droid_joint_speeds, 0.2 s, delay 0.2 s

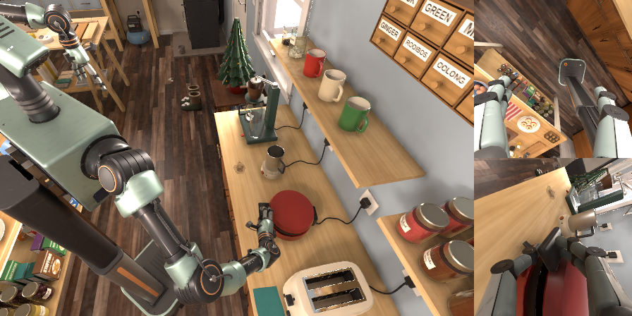R joints -29 52 73 -26 42 81, 399 -475 115, 76 47 -44, 54 -9 84, 20, tips 0 -22 146, 12 11 147, -12 18 147. L joints 16 131 135 -49 75 -56, 314 325 526, 0 0 -100, 0 -100 0, 126, tips 0 75 145, 12 -74 147, -12 -74 147. Torso joints 923. Camera -54 -640 1068, 53 35 -77, 56 -83 0

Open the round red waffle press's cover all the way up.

[-0.20, 0.64, -0.09, 0.88, 0.44, 0.51, 0.97, 0.000, 0.001, -0.002, 0.000, -0.007, 0.001, 0.000, 0.000, 0.000, 0.00, 0.00, 0.00, 0.00, 0.00, 0.00, 0.00, 0.000, 0.000, 0.000, 0.000, 0.000, 0.000, 0.000, 0.000, 0.000, 0.000]
